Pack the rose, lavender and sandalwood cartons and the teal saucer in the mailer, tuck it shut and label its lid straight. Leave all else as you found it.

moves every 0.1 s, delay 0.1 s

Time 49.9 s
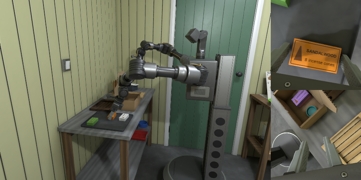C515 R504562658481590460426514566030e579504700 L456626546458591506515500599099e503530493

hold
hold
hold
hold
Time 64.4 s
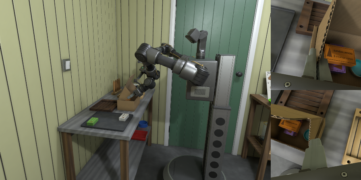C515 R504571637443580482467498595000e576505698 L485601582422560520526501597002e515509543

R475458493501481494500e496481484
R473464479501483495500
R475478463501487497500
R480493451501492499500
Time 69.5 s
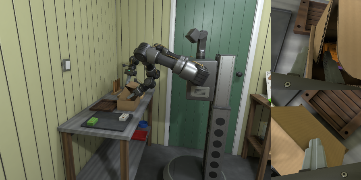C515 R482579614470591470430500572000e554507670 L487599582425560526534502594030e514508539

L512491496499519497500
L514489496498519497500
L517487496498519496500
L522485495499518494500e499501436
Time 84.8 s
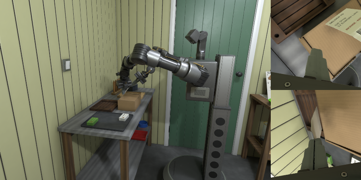C515 R491581607424565495565574484000e551513667 L476591583490589544590489543000e508509498

R501505500 L501501505
R503514500499500500500 L501502512
R507520498 L502503521
R512521498499499500500 L502504530
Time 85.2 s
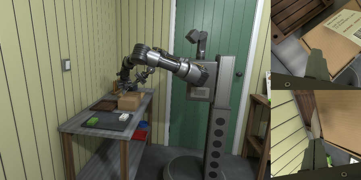C515 R491583607424565494565574484000e550515668 L476592585490589544590489543000e508510500

R515520497 L504506535499500501500
R514521497 L505508536
R511522497 L505509532
R509522498 L505512527
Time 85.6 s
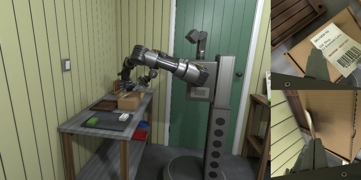C515 R497592606424565493565574483000e548520667 L477594598489590543590490543000e507512513

R506517498 L504512521
L504511516
L503507511
hold
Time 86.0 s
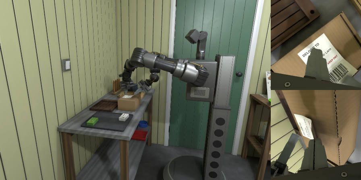C515 R499599605424565493565574483000e546525665 L479599608489590543590490543000e507516522

hold
R500500500
hold
hold
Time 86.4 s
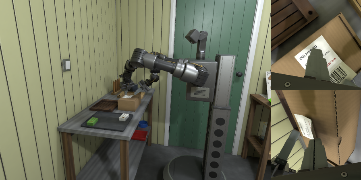C515 R499599605424565493565574483000e546525665 L479600609489590543590490543000e507516523

hold
hold
L500499500
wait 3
L500506500
L500512500
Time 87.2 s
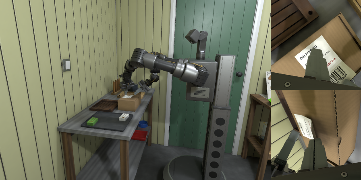C515 R499599605424565493565574483000e546525665 L479600609489590543590490543000e507516523

L501515500
R500500500500500500512 L500512500
L500507500
hold
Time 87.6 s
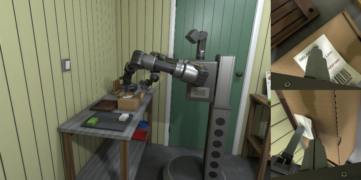C515 R499599605424565493565574483002e546525665 L480605609489589543590490543000e506519524

hold
R501500500
R506498501500497500500
R512495502500493500504
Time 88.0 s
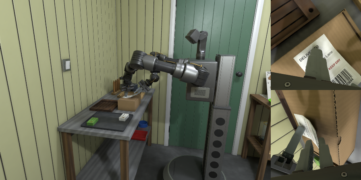C515 R500599605424565493565574483012e546525665 L479605609489589544590490543000e506520524

R517490510501490498500
R519487518501490494514e523489541 L500502500
R516483529502492490500 L501496499
R514481538503493488510 L505490498e503488498
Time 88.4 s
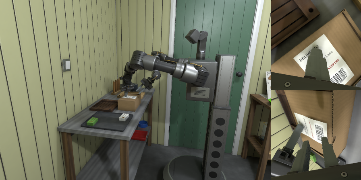C515 R506595609428567485569572492027e552523676 L479605609489589544590490543000e506520524

R513479543504494486500 L516489496
R513478544504494486509 L526495494
R513479541504494486500 L522506494
R511481538503495487504 L511513496
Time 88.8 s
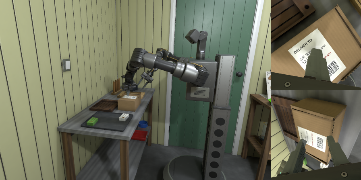C515 R512587626443580483581558502046e567516694 L485602608489589543590490543000e507515521

R508486530503496490500 L503513499500500499500
R505490522502498493500e515488507 L500507500
R503494511502499496500e507492503 L500504500
R501498504e502496500
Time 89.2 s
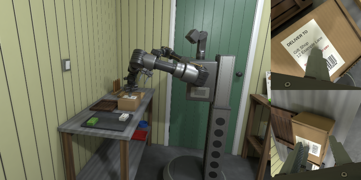C515 R515580639456588483588546510050e577511702 L488605607489589543590490543000e506517520

hold
L500503500
L501496499
L505490499
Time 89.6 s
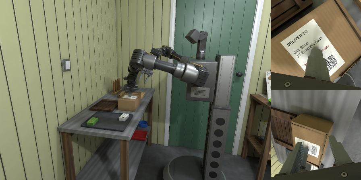C515 R516580640458589484589544510050e578510702 L488605607489589544590490543000e506517520

L516489496
L527495493
L523506494
R500500500 L512514497
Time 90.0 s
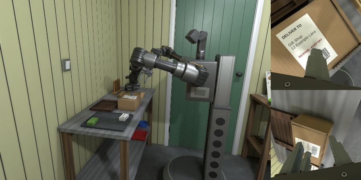C515 R516580640458589484589544510050e578510701 L494602605489589543590490543000e507514518

L503513499
L500506500
L499504500
hold
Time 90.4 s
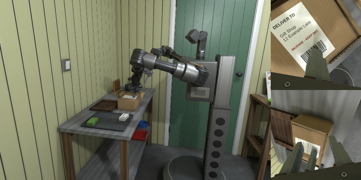C515 R516580640458589484589544510050e578510702 L498605605489589543590490543000e506516518

hold
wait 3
R498500501
hold
hold
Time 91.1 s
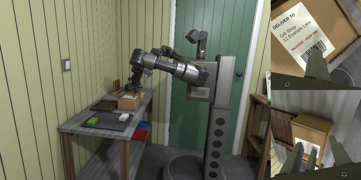C515 R516580640457589484589544510050e578510702 L498605605489589544590490543000e506517518

hold
L499493499
L499482497500500500513
L497472485e506477482
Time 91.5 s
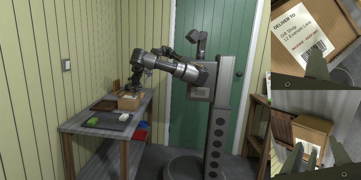C515 R515580640458589484589544510050e578511702 L497604604490590543590490543000e506516518

L497470470500500500529e506477469
L495473459e506481458
L494479454500500500540e507486454
L493482454500500500540
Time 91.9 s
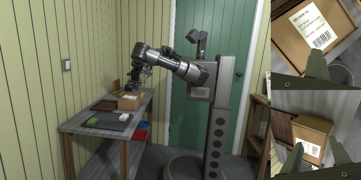C515 R515580640457589484589544510050e578510702 L496592592489589544590490543000e508508506

L494483457500500499540
L496486466499500499528
L497490475
L498496487
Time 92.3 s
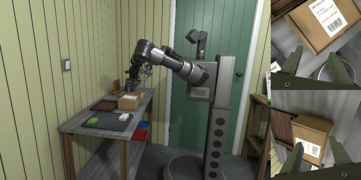C515 R515580640458589484589544510050e578511702 L494586575489589543590490543050e512504488

L499499496
hold
hold
hold
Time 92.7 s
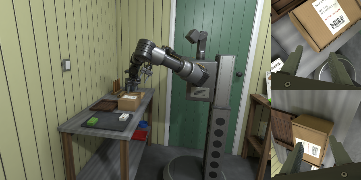C515 R515580640458589484589544510050e578510702 L493585573490590543589490543050e513504485

hold
hold
hold
hold
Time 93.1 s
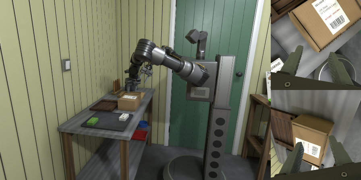C515 R515580640458589484589544510050e578510702 L493585573490590543589490543050e513504485

hold
hold
hold
hold
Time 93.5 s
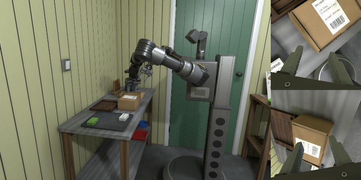C515 R515580640458589484589544510050e578510702 L493585573490590543589490543050e513504485

done
